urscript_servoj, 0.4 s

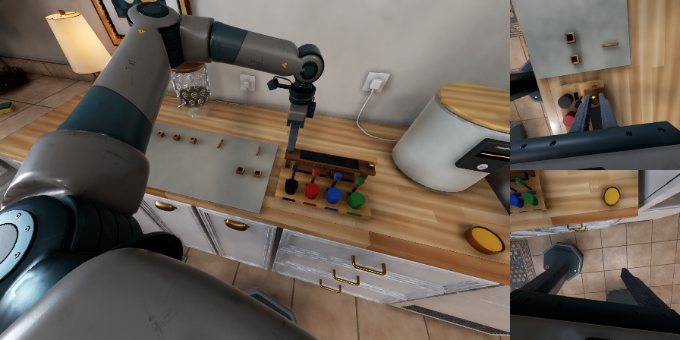R joints 157 78 -129 129 -64 103 -130, 370 -426 1226, 0 0 -100, 0 -100 0, 128. L joints 104 35 -107 102 -80 79 -11, 607 170 1064, 0 0 -100, 97 25 0, 20. Torso joints 783. Base. Head 30 50. Camera 122 37 1504, 56 32 -77, 50 -87 0
servoj([2.7402, 1.3613, -2.2537, 2.2539, -1.1093, 1.8011, -2.2738]) # right
rq_move(0) # right
servoj([1.8223, 0.6060, -1.8644, 1.7794, -1.3987, 1.3797, -0.1928]) # left
rq_move(216) # left
set_torso([0.783])
set_base([0.000, 0.000, 0.0000])
set_head([0.5228, 0.8702])

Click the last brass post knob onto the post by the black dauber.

servoj([1.7974, 0.6025, -1.8774, 1.7866, -1.4310, 1.3583, -0.1628]) # left
rq_move(255) # left
set_base([0.000, 0.000, -0.0004])
